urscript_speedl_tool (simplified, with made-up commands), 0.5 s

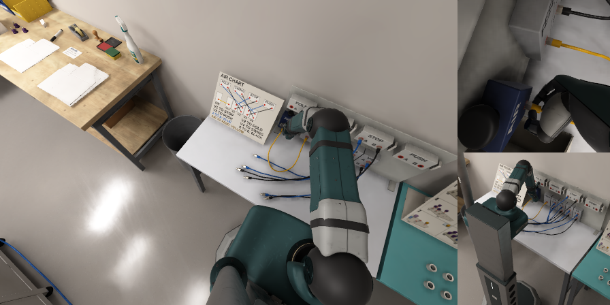R 301 930 616, -30 56 77, 50 78 -38, 1, tips 16 35 106, 18 57 107, 6 45 62. Base. Camera 1846, 0 90 44, 100 0 0

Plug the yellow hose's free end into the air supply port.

speedl(in_tool([-0.012, 0.007, -0.008, 0.00, -0.01, 0.00]), a=5)
rq_move(246)
set_thumb([-0.010, -0.036, 0.015])
set_index([-0.006, 0.031, 0.014])
set_middle([0.000, 0.000, 0.000])
set_base([0.000, 0.000, 0.000])
